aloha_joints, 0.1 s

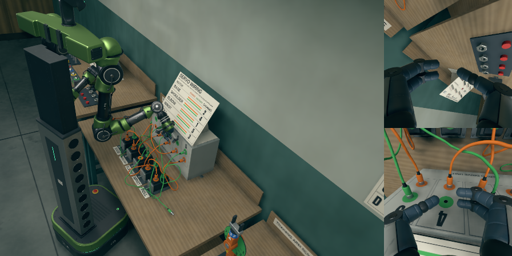R joints 31 -15 130 -44 -87 -112, 323 -470 220, 15 -21 -97, 24 96 -17, 29, tips 0 -24 129, 12 22 130, -12 23 131. L joints 5 -18 132 -34 -97 -51, 441 320 230, 66 10 -74, -52 77 -36, 30, tips 0 24 129, 12 -23 131, -12 -23 131. Torso joints 763. Base. Camera -805 -1293 1359, 69 42 -59, 59 -80 11
[0.087, -0.310, 2.300, -0.597, -1.692, -0.884, 0.24, 0.000, 0.024, 0.129, 0.012, -0.023, 0.131, -0.012, -0.023, 0.131, 0.535, -0.269, 2.277, -0.760, -1.510, -1.956, 0.23, 0.000, -0.024, 0.129, 0.012, 0.022, 0.130, -0.012, 0.023, 0.131, 0.763, 0.000, 0.000, 0.000]

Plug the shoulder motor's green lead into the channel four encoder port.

[0.088, -0.311, 2.301, -0.596, -1.691, -0.885, 0.24, 0.000, 0.024, 0.129, 0.012, -0.023, 0.131, -0.012, -0.023, 0.130, 0.322, -0.329, 2.413, -0.836, -1.599, -1.926, 0.23, 0.000, -0.024, 0.129, 0.012, 0.022, 0.130, -0.012, 0.023, 0.130, 0.763, 0.000, 0.000, 0.000]
